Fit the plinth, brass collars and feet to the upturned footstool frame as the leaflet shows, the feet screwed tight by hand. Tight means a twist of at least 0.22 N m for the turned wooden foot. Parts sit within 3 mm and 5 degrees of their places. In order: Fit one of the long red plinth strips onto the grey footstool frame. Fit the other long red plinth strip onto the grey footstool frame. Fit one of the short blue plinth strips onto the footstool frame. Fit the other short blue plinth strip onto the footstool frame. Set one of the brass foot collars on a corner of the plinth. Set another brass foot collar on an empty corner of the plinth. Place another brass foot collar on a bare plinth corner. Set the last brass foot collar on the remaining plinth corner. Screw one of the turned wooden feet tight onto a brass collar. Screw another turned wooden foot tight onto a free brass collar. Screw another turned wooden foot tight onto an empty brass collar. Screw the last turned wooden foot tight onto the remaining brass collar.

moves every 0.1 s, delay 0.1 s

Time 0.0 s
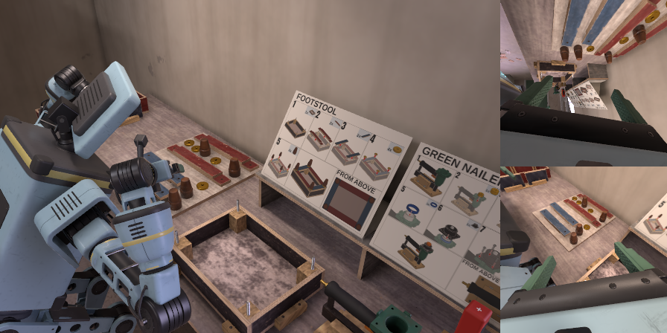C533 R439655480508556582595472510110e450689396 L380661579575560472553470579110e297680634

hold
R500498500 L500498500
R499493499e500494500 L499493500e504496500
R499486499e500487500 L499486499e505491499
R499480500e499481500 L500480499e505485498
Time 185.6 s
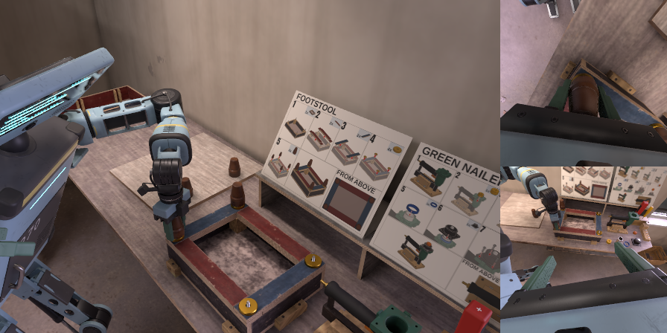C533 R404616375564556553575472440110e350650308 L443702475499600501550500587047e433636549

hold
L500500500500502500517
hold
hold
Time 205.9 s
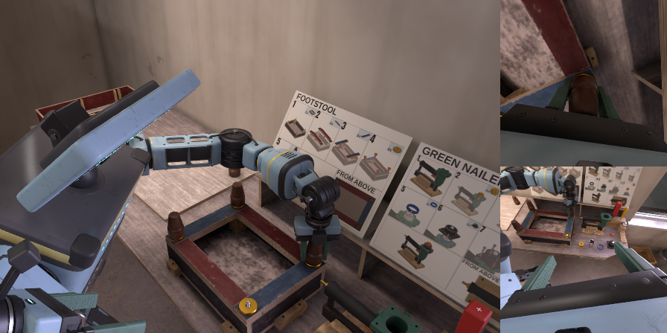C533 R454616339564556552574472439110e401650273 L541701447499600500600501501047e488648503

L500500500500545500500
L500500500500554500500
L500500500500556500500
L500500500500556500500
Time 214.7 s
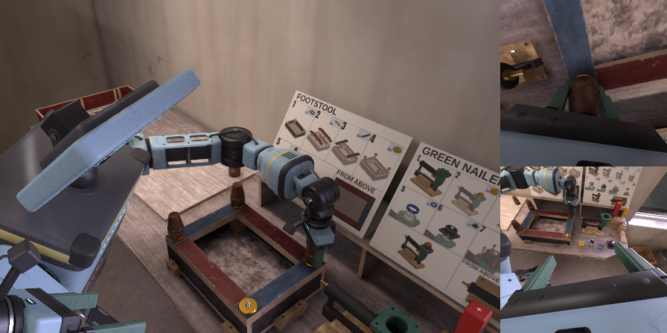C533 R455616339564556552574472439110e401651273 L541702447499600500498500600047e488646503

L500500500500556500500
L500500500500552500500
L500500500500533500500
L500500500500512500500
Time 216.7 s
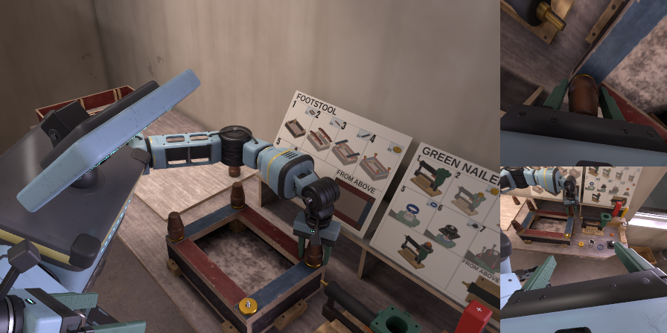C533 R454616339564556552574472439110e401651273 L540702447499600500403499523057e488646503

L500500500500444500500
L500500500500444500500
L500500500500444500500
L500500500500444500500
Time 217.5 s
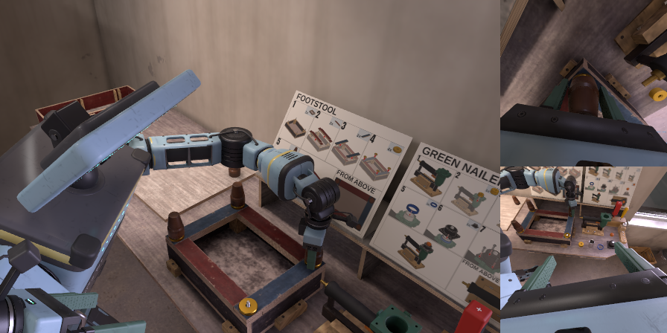C533 R455616339564556552574472439110e401650273 L540702447499600500486500401057e488646503

L500500500500444500500
L500500500500444500500
L500500500500444500500
L500500500500444500500
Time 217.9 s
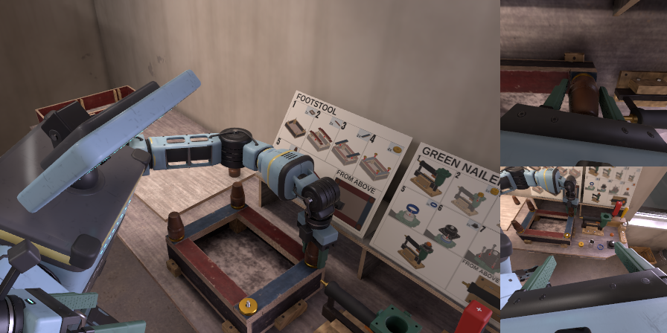C533 R455616339564556552574472439110e401650273 L540702447499600500564501423057e488647503

L500500500500448500500
L500500500500467500500
L500500500500488500500
Le500496500
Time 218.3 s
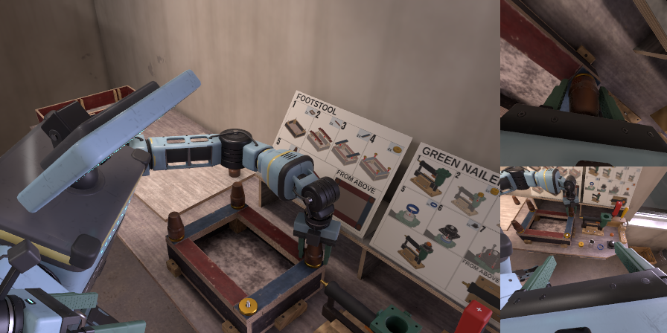C533 R455616339564556552574472439110e401650273 L540702447499600500593501464057e488648503

hold
hold
hold
hold
L500500500500501500481
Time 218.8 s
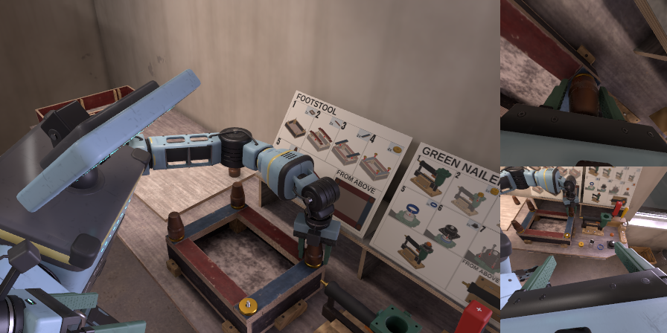C533 R455616339564556552574472439110e401651273 L540702447499600500593501464057e488647503

L500500500500506500500
L500500500500525500500
L499500500500545500500
L499500500500555500500
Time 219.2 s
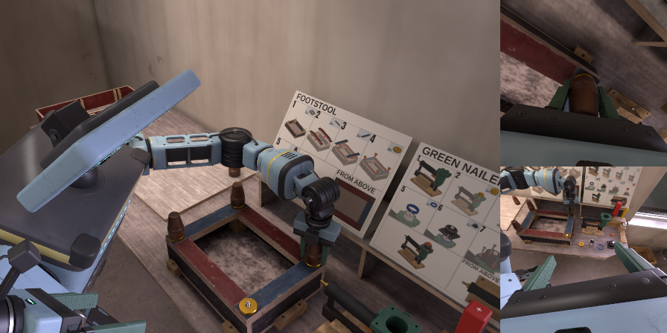C533 R455616339564556552574472439110e401651273 L541702447499600500581501442047e488647503

L499500500500556500500
L499500500500556500500
L499500500500556500500
L499500500500556500500
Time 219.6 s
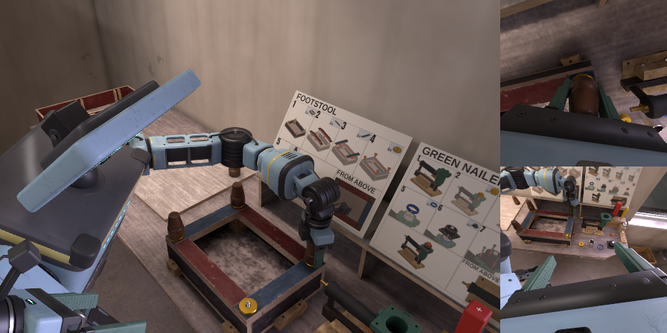C533 R455616339564556552574472439110e401650273 L541702447499600500501500400047e488647503

L499500500500556500500
L499500500500557500500
L499500500500557500500
L499500500500556500500
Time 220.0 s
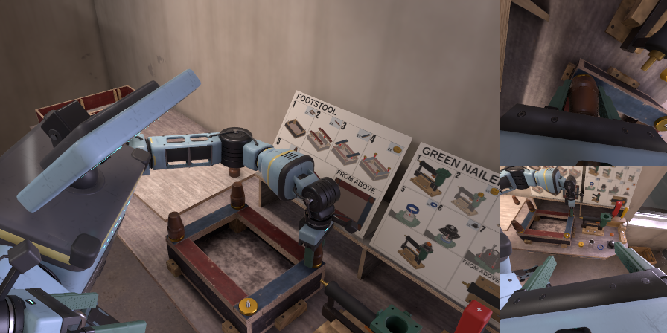C533 R455616339564556552574472439110e401650273 L541702447499600500426499432047e488647503

L499500500500556500500
L499500500500556500500
L500500500500556500500
L500500500500556500500
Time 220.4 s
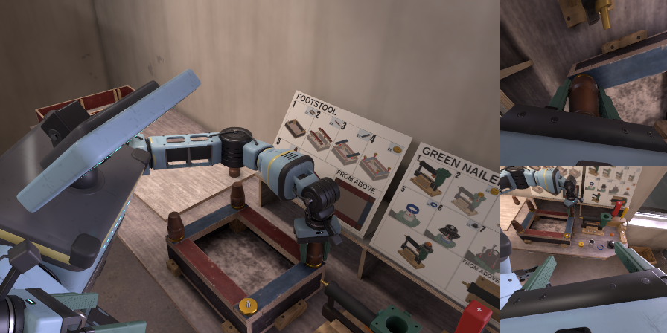C533 R455616339564556552574472439110e401650273 L541702447499600500400499509047e488647503

L500500500500556500500
L500500500500556500500
L500500500500556500500
L500500500500556500500
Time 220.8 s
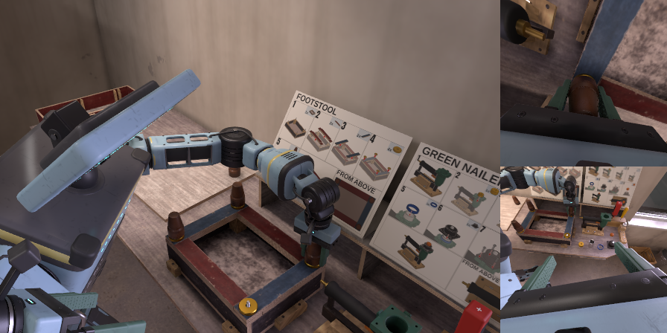C533 R455616339564556552574472439110e401650273 L541702447499600500439499580047e488646503

L500500500500556500500
L500500500500557501500
L500500500500557501500
L500500500500556500500
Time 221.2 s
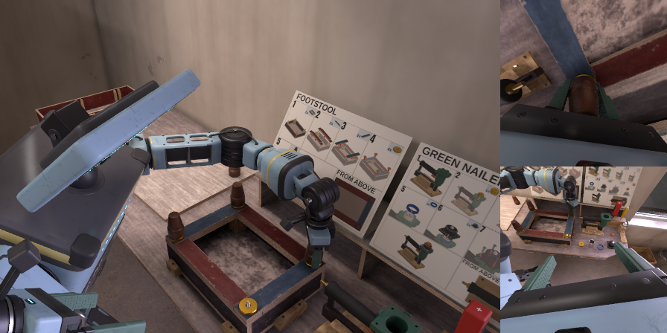C533 R454616339564556552574472439110e401650273 L541702447499600500519500598047e488646503

L500500500500552500500
L500500500500533500500
L500500500500512500500
hold
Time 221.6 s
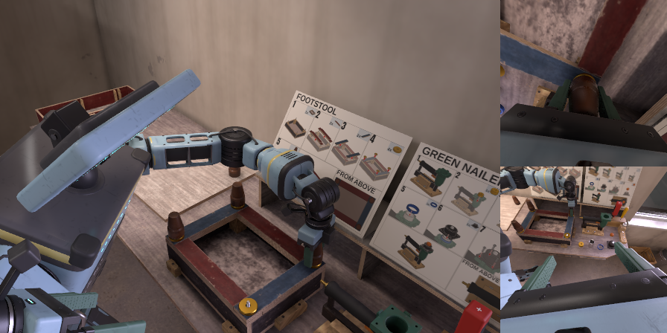C533 R455616339564556552574472439110e401650273 L541702447499600500564501577047e488646503

hold
L500500500500499500510
L500500500500494500509e501496499
L500500500500475500500
L500500500500455500500
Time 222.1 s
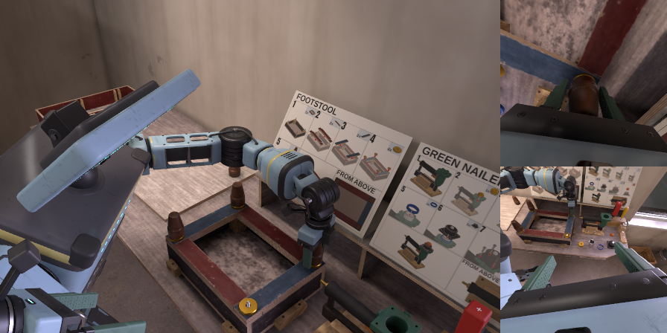C533 R455616339564556552574472439110e401651273 L541702447499600500557500582056e488645503

L500500500500446500500
L500500500500444500500
L500500500500444500500
L500500500500444500500
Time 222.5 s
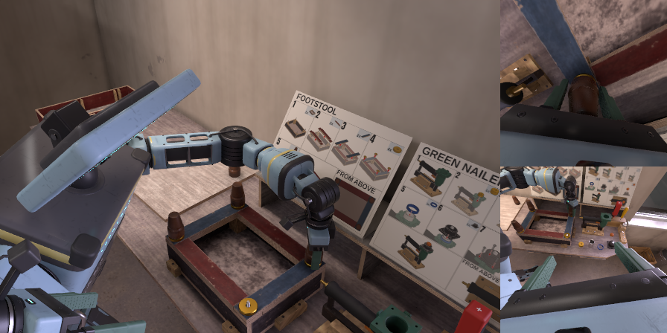C533 R455616339564556552574472439110e401650273 L540702447499600500481500598056e488646503

L500500500500444500500
L500500500500444500500
L500500500500444500500e499498502
L499500500500444500500
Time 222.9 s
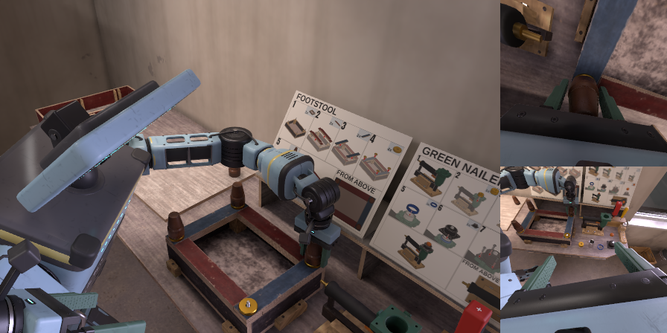C533 R455616339564556552574472439110e401650273 L541702447499600500415499552056e488646503

L500500500500444500500
L500500500500444500500
L500500500500443500500
L500500500500444500500
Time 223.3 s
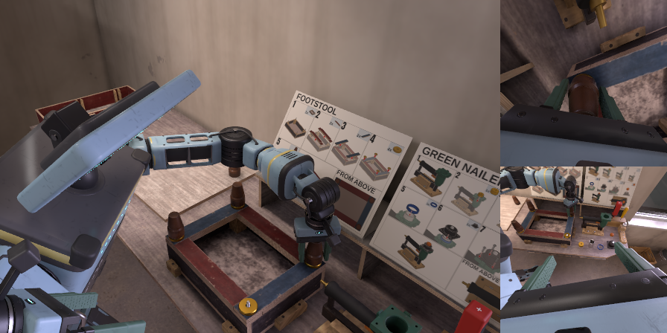C533 R454616339564556552574472439110e401650273 L540702447499600500404499472056e488647503

L500500500500444500500
L500500500501444500500
L500500500501444500500e500497499
L500500500500444500500
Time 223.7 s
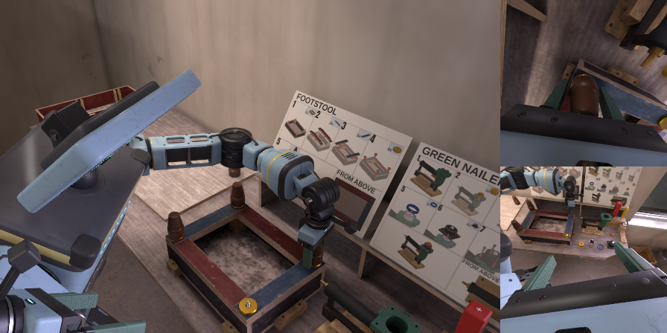C533 R454616339564556552574472439110e401650273 L540702447499600500457500410056e488647503

L500499500500444500500
L500501500500444500500
L500500500500444499500
L500500500500444500500
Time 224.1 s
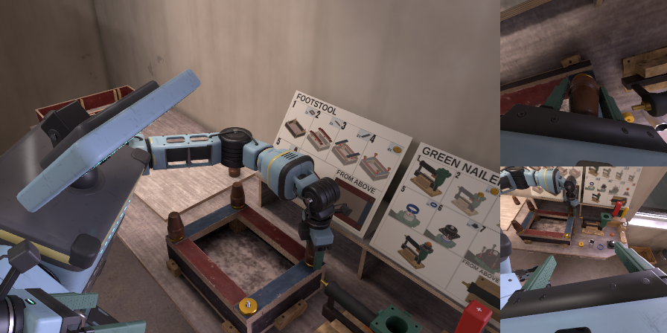C533 R455616339564556552574472439110e401651273 L541702447499600500538500407056e488647503

L500500500500444500500
L500500500500448500500
L500500500500467500500
hold
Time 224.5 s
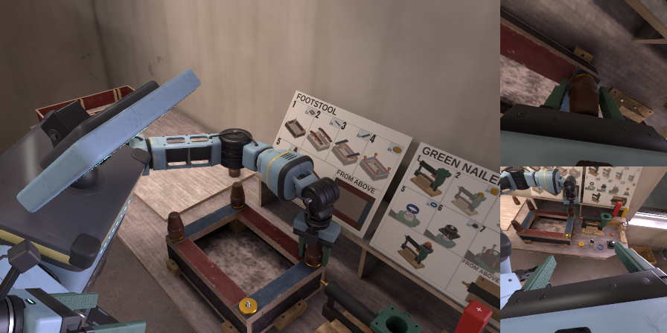C533 R455616339564556552574472439110e401650273 L540702447499600500592501460056e488648503

hold
L500500500500500500500
hold
hold
L500500500500502500482
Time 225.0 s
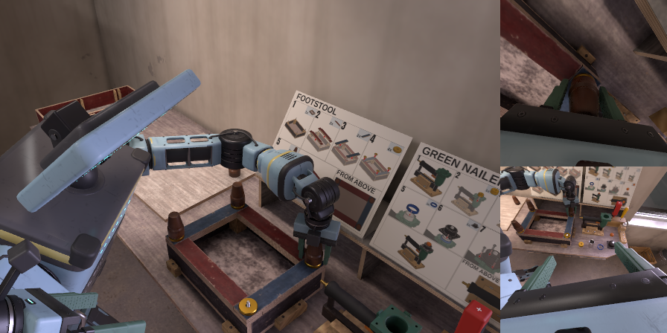C533 R454616339564556552574472439110e401650273 L541702447499600500593501464056e488648503

L500500500500506500500
L500500500500523500500
L499500500500541500500
L499500500500550500500
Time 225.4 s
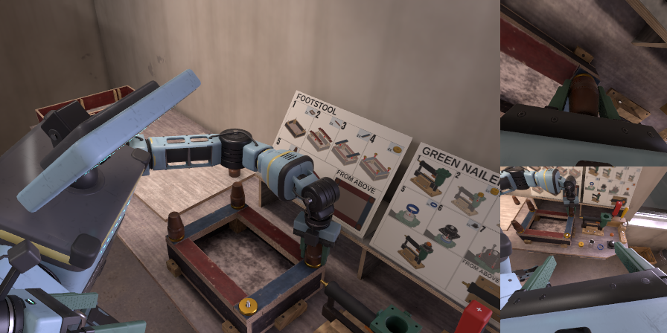C533 R455616339564556552574472439110e401650273 L541702447499600500577500436047e488648503

L499500500500552500500
L499500500500552500500e502495498
L499500500500552500500
L499500500501551500500
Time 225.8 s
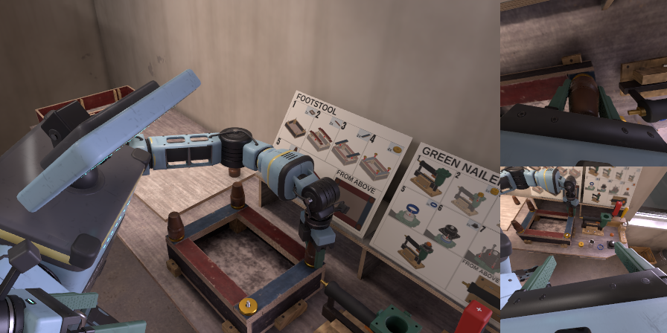C533 R455616339564556552574472439110e401650273 L541702447499600500510500401047e488646503

L499500500500551500500
L499500500500552500500
L499500500500552500500
L499500500500551500500
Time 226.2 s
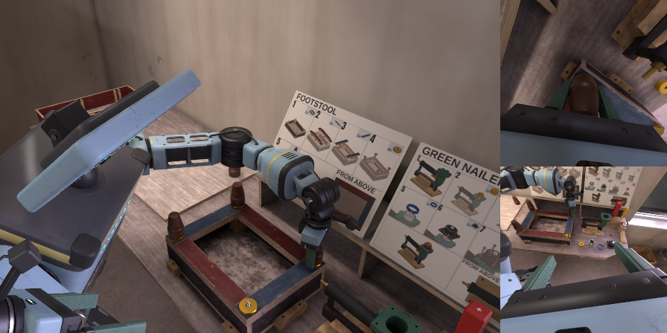C533 R455616339564556552574472439110e401651273 L541702447499600500439499421047e488646503

L499500500500551500500
L499500500500551500500
L499500500500552500500
L499500500500552500500
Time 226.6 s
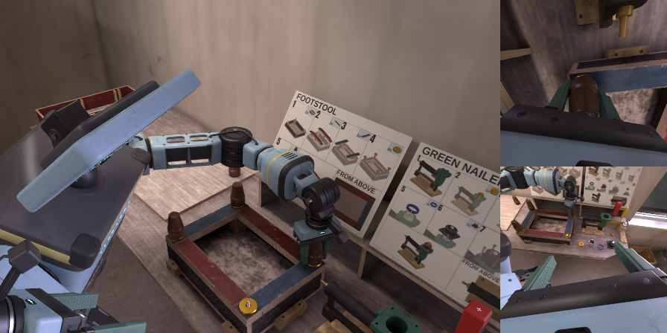C533 R455616339564556552574472439110e401651273 L541702447499600500401499485047e488646503

L500500500500551500500
L500500500500551500500
L500500500500552500500
L500500500500552500500
